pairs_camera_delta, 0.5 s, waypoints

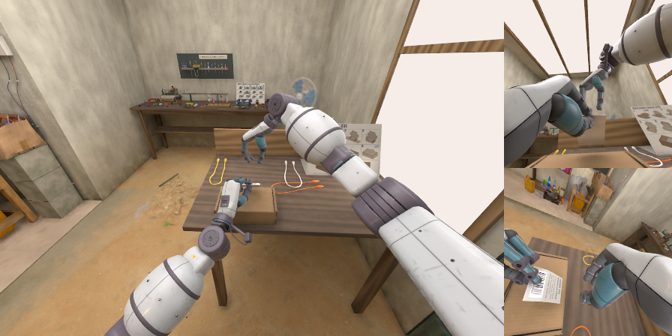R 12 -39 789, 6 87 49, -90 -17 41, 24, tips 21 36 154, 30 80 155, 6 80 155. L -14 66 712, 48 -21 85, 22 97 11, 0, tips 22 -50 151, 25 -65 154, 9 -56 78. Base. Head 0 31. Camera 1413, 0 -85 -52

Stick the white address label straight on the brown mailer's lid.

R: position x=+2 y=+59 z=+36 rotation rx=+0.4 ry=+0.1 rz=+0.3 grip=+1 thumb thumb_x=+0 thumb_y=+0 thumb_z=-1 index index_x=+0 index_y=+0 index_z=+1 middle middle_x=+0 middle_y=+0 middle_z=+0 | L: position x=+0 y=+0 z=+0 rotation rx=+0.2 ry=-0.1 rz=+0.6 thumb thumb_x=+3 thumb_y=-12 thumb_z=-5 index index_x=+2 index_y=+14 index_z=-6 middle middle_x=+0 middle_y=+0 middle_z=+0 | base forward=+0 left=+0 turn_left=+0.0
